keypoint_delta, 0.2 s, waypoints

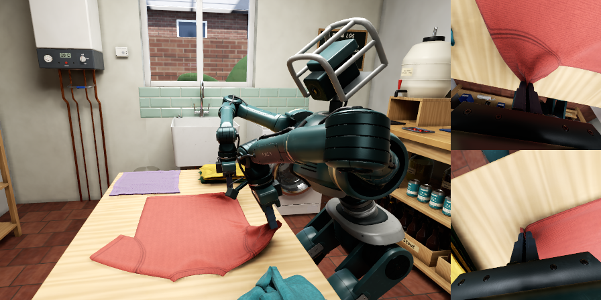R 21 398 911, 7 100 -2, 4 -2 -100, 3. L 131 377 654, 30 95 5, -15 -1 99, 3. Base. Camera 1230, 0 26 97, 100 -1 0

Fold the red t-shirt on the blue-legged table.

R508505499492500497493500506 L509512502497501495496501504 B500500500
